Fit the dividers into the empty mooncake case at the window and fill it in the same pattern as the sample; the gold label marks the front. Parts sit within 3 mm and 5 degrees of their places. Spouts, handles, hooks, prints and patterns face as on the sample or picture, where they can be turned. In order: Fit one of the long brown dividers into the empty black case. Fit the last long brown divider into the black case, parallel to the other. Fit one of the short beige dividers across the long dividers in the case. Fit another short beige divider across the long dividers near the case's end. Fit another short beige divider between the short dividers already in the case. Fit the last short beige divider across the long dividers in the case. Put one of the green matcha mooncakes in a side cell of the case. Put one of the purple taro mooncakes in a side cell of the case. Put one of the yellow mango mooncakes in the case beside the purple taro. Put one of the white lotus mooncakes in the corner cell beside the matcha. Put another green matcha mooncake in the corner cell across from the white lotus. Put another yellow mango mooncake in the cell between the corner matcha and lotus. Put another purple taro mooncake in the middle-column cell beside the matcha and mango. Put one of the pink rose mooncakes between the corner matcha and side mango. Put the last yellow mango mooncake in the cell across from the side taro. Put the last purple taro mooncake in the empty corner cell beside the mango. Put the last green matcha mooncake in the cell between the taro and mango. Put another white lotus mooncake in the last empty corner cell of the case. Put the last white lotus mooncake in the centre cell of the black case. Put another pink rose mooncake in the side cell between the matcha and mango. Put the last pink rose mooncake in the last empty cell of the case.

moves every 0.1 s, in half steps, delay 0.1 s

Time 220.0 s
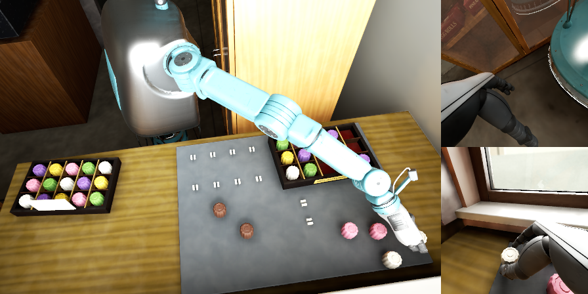C554 R620696309566575502503500400026t515519625i515575626m506544574e529635367 L395820543469594486415466461096t515512623i521394624m504394625e378697535

Rt500506500i500493500
Rt500505500i500496500
Rt500504499i501495499
Rt500506498i501493498m500500497
R500500500
R500494500t500508499i500492499m500500497
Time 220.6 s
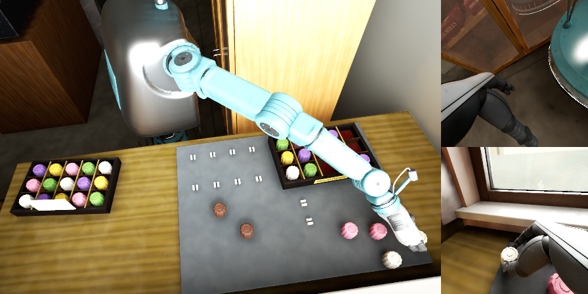C554 R620696310566575502503500400019t515523625i515570625m506544572e529635368 L396820543469594486415466461096t515512623i521394624m504394625e378697535

R500484500m500500497
R500466500
R500450503500498500500m500500497
R496448522500492500500
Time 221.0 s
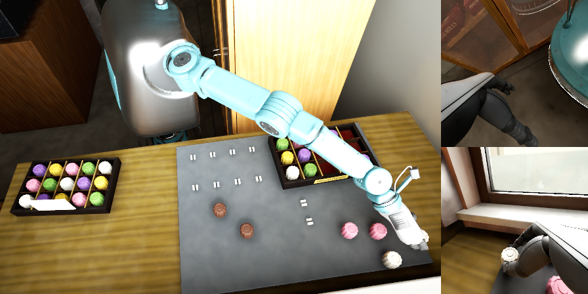C554 R620691310566575502503500400018t515523625i514570626m506544569e528629367 L396820543469594486415466461096t515512623i521394624m504394625e378697535

R490454540500484500500
R485460554500480500500e479414501
R481474568500478500500e483420510
R474486581500476500500e458440483
